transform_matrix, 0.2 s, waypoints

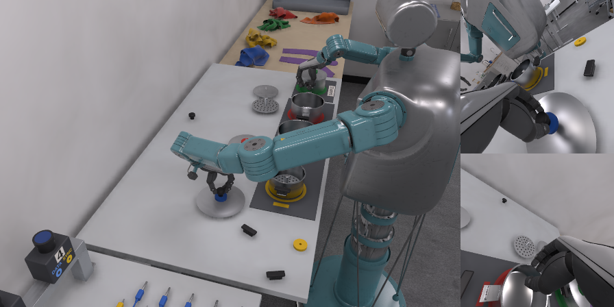R 439 -302 1024, 0 0 -100, 97 -23 0, 22, tips 15 28 125, 21 66 125, 4 65 125. L 466 317 905, 0 -1 -100, 64 77 -1, 20, tips 15 -28 124, 22 -64 126, 4 -62 125. Base. Camera -79 1144 1796, 42 -68 -60, -85 -52 0
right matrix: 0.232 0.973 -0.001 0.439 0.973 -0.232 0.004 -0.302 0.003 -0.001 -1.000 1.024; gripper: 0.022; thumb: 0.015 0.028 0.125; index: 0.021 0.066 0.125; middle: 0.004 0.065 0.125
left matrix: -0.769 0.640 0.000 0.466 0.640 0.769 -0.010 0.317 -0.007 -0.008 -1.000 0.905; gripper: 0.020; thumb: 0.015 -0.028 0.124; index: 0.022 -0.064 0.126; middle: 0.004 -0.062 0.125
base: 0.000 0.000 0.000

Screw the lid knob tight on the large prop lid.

right matrix: 0.222 0.975 0.006 0.439 0.975 -0.222 0.000 -0.302 0.001 0.006 -1.000 1.023; thumb: 0.015 0.029 0.125; index: 0.021 0.065 0.125; middle: 0.004 0.065 0.126
left matrix: -0.782 0.623 -0.004 0.465 0.623 0.782 -0.003 0.318 0.001 -0.005 -1.000 0.903; gripper: 0.023; thumb: 0.015 -0.027 0.124; index: 0.022 -0.065 0.126; middle: 0.004 -0.063 0.125
base: 0.000 0.000 -0.001
